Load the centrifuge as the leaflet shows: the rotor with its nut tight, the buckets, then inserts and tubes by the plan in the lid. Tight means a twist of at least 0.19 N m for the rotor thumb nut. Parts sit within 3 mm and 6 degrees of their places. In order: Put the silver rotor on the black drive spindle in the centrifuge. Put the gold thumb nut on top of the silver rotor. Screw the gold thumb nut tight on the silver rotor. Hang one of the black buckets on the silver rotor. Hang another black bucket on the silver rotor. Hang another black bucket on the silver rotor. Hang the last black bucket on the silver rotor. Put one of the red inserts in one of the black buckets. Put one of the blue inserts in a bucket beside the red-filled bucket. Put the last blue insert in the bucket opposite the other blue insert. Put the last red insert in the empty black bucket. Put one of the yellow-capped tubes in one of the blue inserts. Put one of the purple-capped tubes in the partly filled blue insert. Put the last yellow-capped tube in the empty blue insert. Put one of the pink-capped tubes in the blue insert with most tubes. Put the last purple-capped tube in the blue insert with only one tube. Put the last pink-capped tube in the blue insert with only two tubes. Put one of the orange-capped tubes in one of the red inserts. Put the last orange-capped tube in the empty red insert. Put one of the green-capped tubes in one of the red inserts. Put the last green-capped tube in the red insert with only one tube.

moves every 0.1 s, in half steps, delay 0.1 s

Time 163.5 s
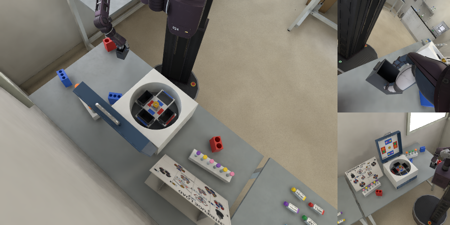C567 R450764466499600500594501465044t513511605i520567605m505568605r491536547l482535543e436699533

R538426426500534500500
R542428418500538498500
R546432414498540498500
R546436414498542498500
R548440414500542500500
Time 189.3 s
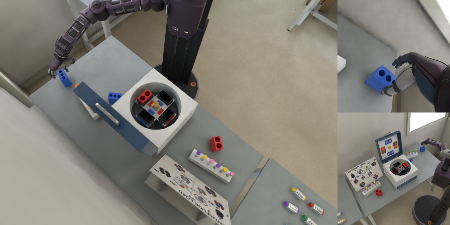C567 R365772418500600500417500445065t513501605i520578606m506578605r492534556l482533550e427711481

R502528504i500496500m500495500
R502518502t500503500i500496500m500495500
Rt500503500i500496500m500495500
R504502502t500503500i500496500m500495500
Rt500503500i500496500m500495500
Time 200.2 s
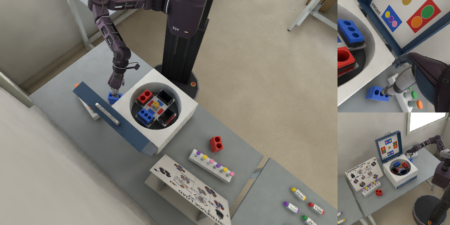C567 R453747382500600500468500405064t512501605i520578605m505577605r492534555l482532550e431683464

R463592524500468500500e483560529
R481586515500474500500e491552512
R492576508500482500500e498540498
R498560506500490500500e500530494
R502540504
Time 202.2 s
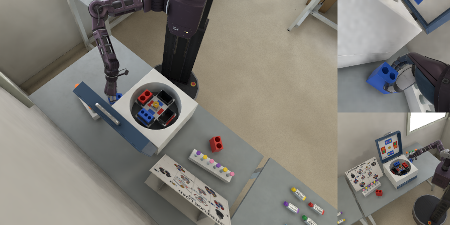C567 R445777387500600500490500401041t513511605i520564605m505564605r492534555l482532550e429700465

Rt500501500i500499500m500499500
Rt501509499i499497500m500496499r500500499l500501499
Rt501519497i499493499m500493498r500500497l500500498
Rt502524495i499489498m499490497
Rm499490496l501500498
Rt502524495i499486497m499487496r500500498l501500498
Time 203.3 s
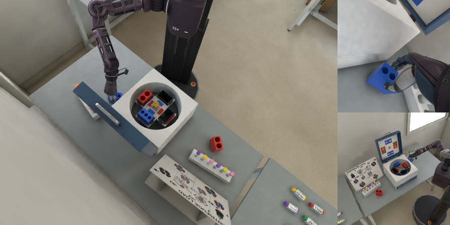C567 R445774387500600500490500401037t513512605i520562606m505562605r492533550l483533545e429698466

R502464502
R502470500
R502478500t501524494r499501499l500501499
hold
hold
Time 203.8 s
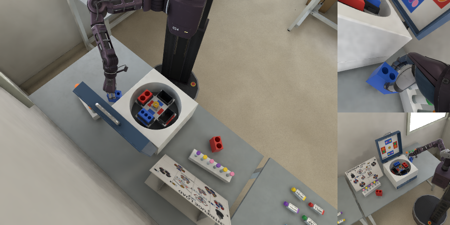C567 R445769387500600500490500400037t512512605i520562606m505562605r492534548l482534543e428695468

hold
R504488502r500501499l500501500
R504478502
R504456504
R506438508500502500500e497466516
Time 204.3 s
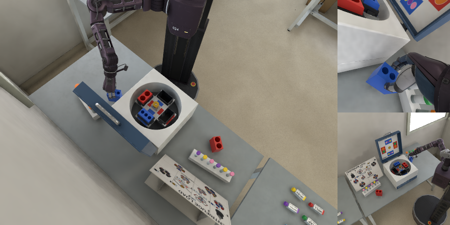C567 R445765387500600500490500400037t512512604i520562606m505562605r492535547l482535543e428694469

R511414515500506500500
R519398521500510500500
R529388525502514500500
R539386526502516500500
R555390521500520500500
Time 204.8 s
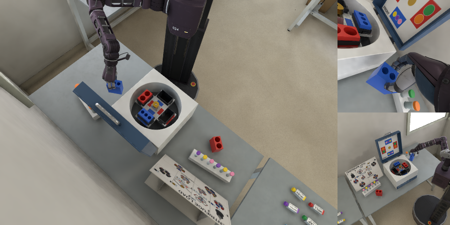C567 R450741392500600500481500402037t512512604i520562606m505562605r492535547l482535543e427684476

R571398513500522500500e515448483
R592416502500524500500e526440453
R607434491502524500500e537438430
R617458482502524498500e554432412
R621476474500524498500e579418402
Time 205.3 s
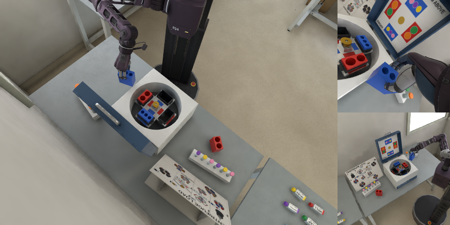C567 R471723392500600500463500407037t512512604i520562606m505562605r492535547l482535543e434670464

R624494470500524500500e601408399
R622506468500524500500e617420401
R620516466500524500500e629436406
R614522465500524500500e626462414
R606524469498522500500e624476428
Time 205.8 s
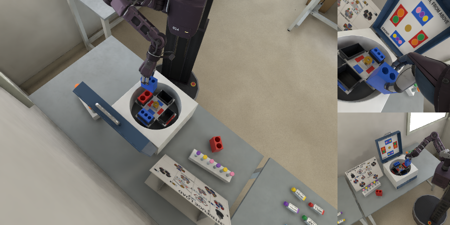C567 R500725384500600500445500417037t512512604i520562606m505562605r492535547l482535543e462653440

R593528474498518498500e609492441
R573526481498514498500e584504454
R555526487500510500500e558514465
R534520492500506500500e537516476
R518516497500504500500
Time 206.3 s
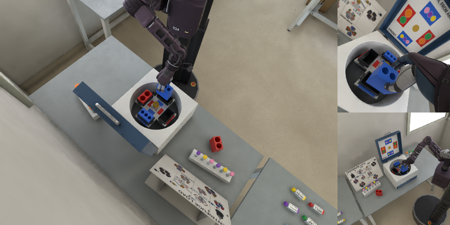C567 R516732379500600499435500424037t512512604i520562606m505562605r492535547l482535543e481654429

R508508500
Rt503524495i498487497m500488497r500501500
hold
hold
R500500500
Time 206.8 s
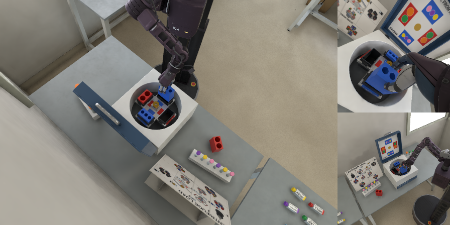C567 R517733379501600499435500424037t513512604i520562605m505562606r492536547l482535543e482655429

R500502498500498502500
R502506498
R502508500
R502512500
R502516502
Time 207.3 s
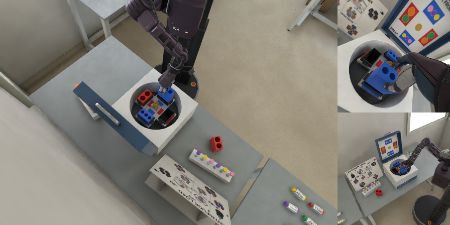C567 R517735378500600499435499424037t513512604i520562605m505562606r492536547l482535543e483656428

R504522502
R502528502
R502542500
R502556500500502500500t501525495m500489496
R502558500e515532479
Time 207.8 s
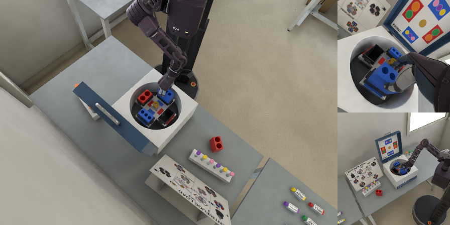C567 R517744378500600499435499424037t513512605i520562605m505562606r492536547l482535543e484662424

R502550502
R502534502
R502522502
R502510502
R502506502
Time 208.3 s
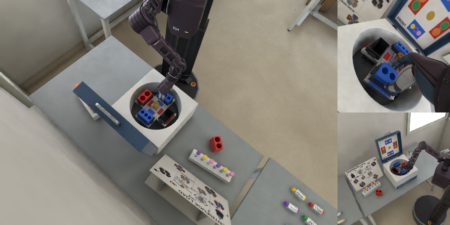C567 R517753378500600499435499424037t512512605i520561605m506562606r492536547l482535543e485667421

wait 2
Rt501519497i499490498m500491498
R502498502t500506499i500497499m500497499
Rt500499500i500501500m500501500
R502496502t500497500i500503500m500503500
R502492500t500495500i500505500m500505500
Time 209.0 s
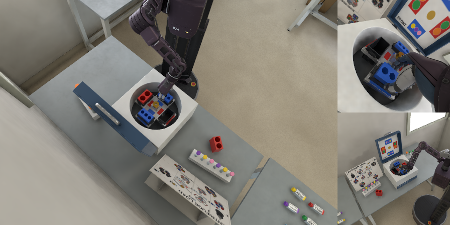C567 R517753378500600499435499424041t512510605i520563605m506564606r492536547l482535543e485667421

R502484500t500492500i500511500m500511500r500500501l500499503
R502466500t500496500i500508500m500508500r500498505
R502450502t500499500r500499504l500499503
R502444502
R502450502t500502500r500499503l501498503
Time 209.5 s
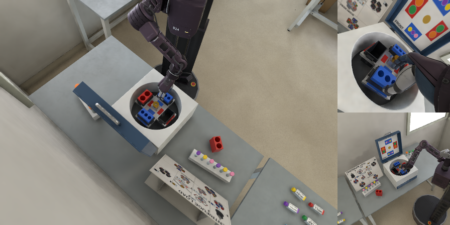C567 R517744378500600499435499424055t512505605i520573606m506573606r492535551l482534546e484662424

R502462500
R502476500r500499503
R502488500l500500501
Rl500500501
hold
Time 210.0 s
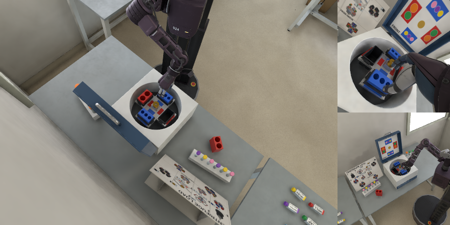C567 R517739378500600499435499424054t512506605i520573606m506573606r492533555l482532550e483659426

Rr500500501
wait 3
B502504501
B506511502
B510519503
R506500496500502502500 B514527505
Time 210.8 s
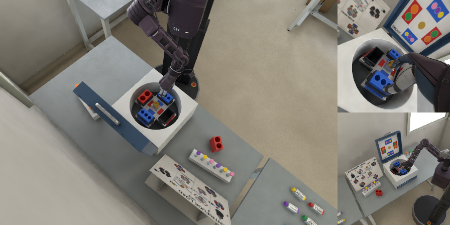C567 R520739375500600499435499424054t512506605i520573606m506573606r492533556l482532550e487659422

Re506494502 B518534506
B521540507
B524546508
B527552510
B529556511
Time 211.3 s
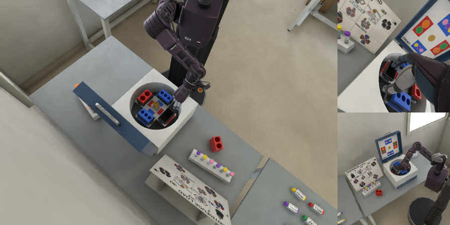C567 R541739357499600499436499423054t512506605i520573606m506573606r492533556l482532550e507658403

B531560511
B533563511
B533564511
B533564512
B533564512
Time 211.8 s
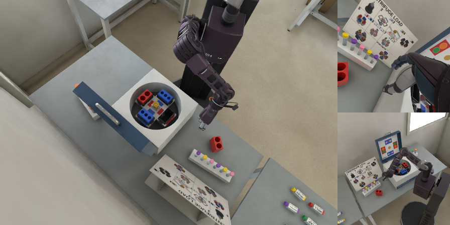C567 R573739330499600499440499420054t512506605i520573606m506573606r492533556l482532550e536658376

B533564512
B532560511
B530556510
B528553509
B525548509
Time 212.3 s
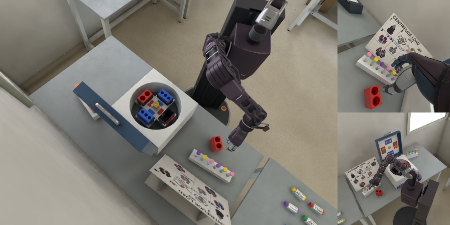C567 R604739306499600499443499418054t512506605i520573606m506573606r492533556l482532550e566658350

B521541508
B518536507
B515529505
B511520503
B507512502
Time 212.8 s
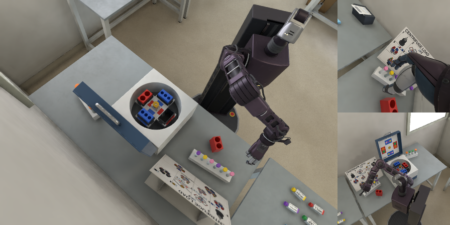C567 R622739293499600499445499417054t512506605i520573606m506573606r492533556l482532550e582658337

hold
hold
hold
hold
hold
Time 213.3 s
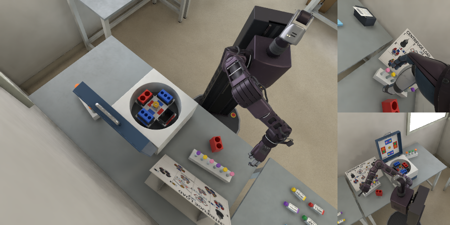C567 R623739293499600499445499417054t512506605i520573606m506573606r492533556l482532550e584658336

hold
hold
Rt500498500i500502500m499502500
R500494502500498500500t500495500i500505500m499505500
R500490502500494500500
R498486502500486500500
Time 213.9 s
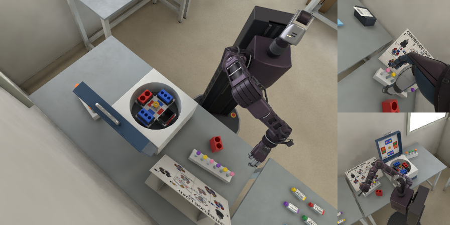C567 R623738293499600499446499416062t512502605i520577606m505577606r492533556l482532550e583658336

R494486502500478500500
R490486502500470500500
R488486501500464500500e449502512
R488488503500460500500e437512511
R486492503500458500500
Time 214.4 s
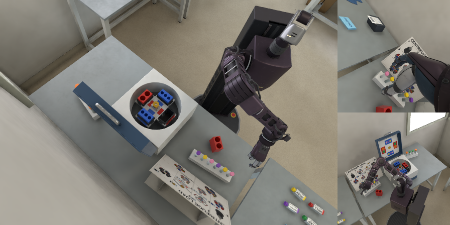C567 R620735293500600499469499405064t512501605i520577606m505578606r492533556l482532550e573657339

R486494503500456500500
R486496505500458500500
R488498507500458500500
R488500507500458500500
R488502507500456500500
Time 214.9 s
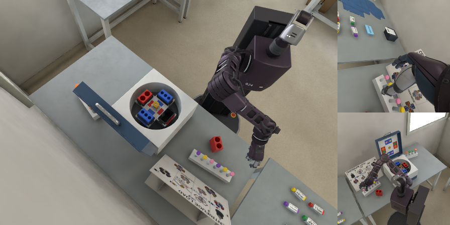C567 R616734294500600499505499400064t512501605i520577606m505578606r492533556l482532550e560659343

R488504509500456500500e459506520
R485508511500456500500e463506520
R485510511500458500500e463508520
R487512513500458500500e455526518
R487512513500458500500e455532516
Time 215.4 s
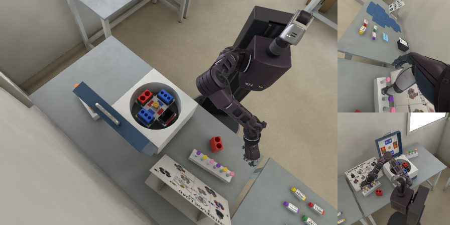C567 R612736296500600499541499409064t512501605i520577606m505578606r492533556l482532550e550662348

R485516515500456500500e453538516
R483518517500456500500e461534516
R485520519500458500500e465532516
R485524521500458500500e467536514
R485526523500456500500e465542514
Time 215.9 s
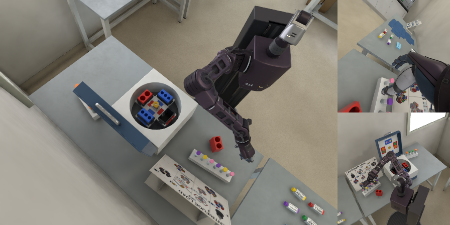C567 R608741301501600499570499429064t512501605i520577606m505578606r492533556l482532550e540671351

R483530525502456500500
R481532527500456502500
R483534529500456502500
R483536531500456502500
R480538533500456500500
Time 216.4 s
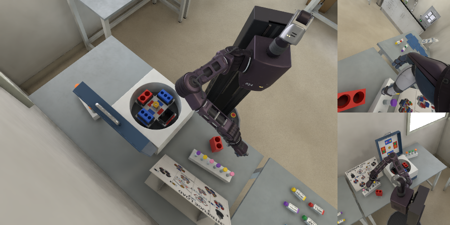C567 R604749307500600500591500459064t512501605i520577606m505578606r492533556l482532550e534682354

R478540533500456500500
R480544535500456500500
R480546537500456500500
R480548537500458502500
R478550537500462502500e492532508
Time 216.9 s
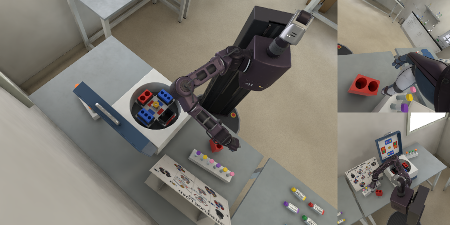C567 R598760316500600500600500494064t512501605i520578606m505578606r492533556l482532550e530694357

R483548531500466500500e496526506
R487548527500472500500
R491542520500478500500
R493534512500486502500
R498522506
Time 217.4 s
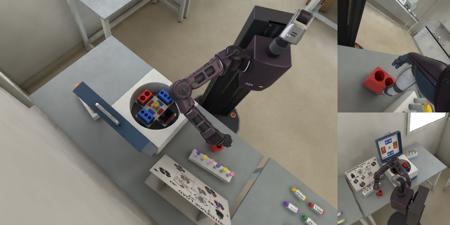C567 R594770321500600500599499516064t512501605i520578606m505578606r492533556l482532550e530701358

R500512502
hold
hold
hold
R502514500t500504500i500496500m500496500
R500528500500502500500
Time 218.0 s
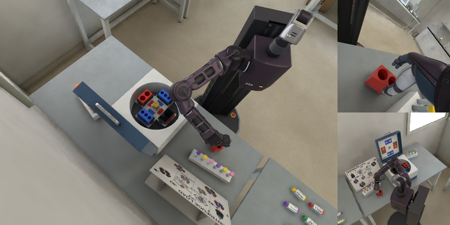C567 R594773321500600500599500516063t512502605i520577606m505577606r492533556l482532550e530702358

R500532500i500496500m500495500
R500520498t500503500i500496500m500495500
R502510500t500503500i500496500m500495500
Rt500503500i500496500m500495500
Rt500503500i500496500m500495500
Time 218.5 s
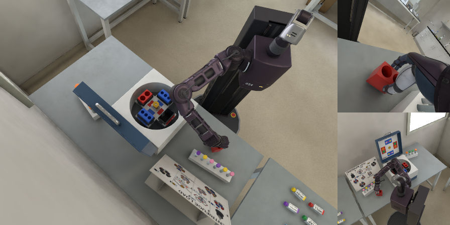C567 R594778321500600500599500515050t512507605i520570606m505569606r492533556l482532550e531705357

Rt500504500i500495500m500494500
Ri500495500m500494500
Rt500504500i500495500m500494500
Rt500504500i500495500m500499500
Rt500499500i500495500
Rt500501500i500499500m500497499
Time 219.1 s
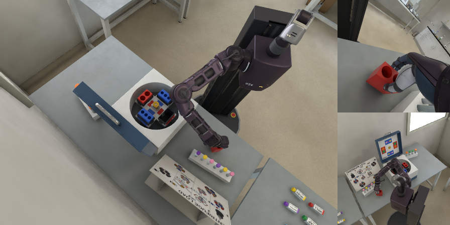C567 R594778321500600500599500515040t512510605i520563606m505563606r492533556l482532550e531705357

Rt501510499i500496499m500493498r500501499l500501499
Rt501520497i499492498m500490497r500500497l501500498
R502498500t502525495i499489497m500488496
R502494500l501500498
R502490500t502525495i499488498m500487496r500500498l500500498
